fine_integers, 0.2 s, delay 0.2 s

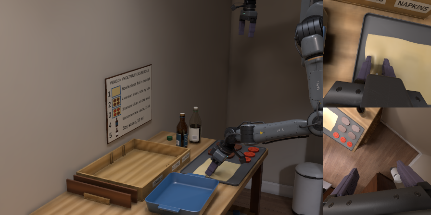R 446 -300 565, 6 2 -100, 71 -70 3, 94. L 398 314 23, 48 -1 -88, -2 -100 0, 30. Base. Camera -175 1927 790, 43 -86 -27, -89 -45 0
44603,-30009,56462,28953,12124,1047,9400,39805,31387,2290,30400,-254,7750,2988,0,0,0

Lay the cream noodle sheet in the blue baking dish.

44593,-30014,56457,28954,12120,1039,9400,39800,31402,2189,30392,-253,7763,2189,12,4,0
